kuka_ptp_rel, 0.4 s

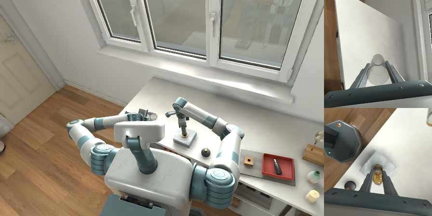R joints 60 7 -70 91 59 -104 146, 564 50 100, 0 0 -100, 95 32 0, 31. L joints 52 61 -75 128 24 -71 156, 604 313 134, 67 1 -74, 74 -14 66, 58. Torso joints 747. Camera -223 -262 1260, 60 33 -73, 31 -93 -17

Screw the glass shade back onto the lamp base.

R: PTP_REL {A1 -0.10, A2 -0.01, A3 0.16, A4 0.01, A5 -0.13, A6 -0.09, A7 0.69}
R: GRIP(49.9)
L: GRIP(49.8)
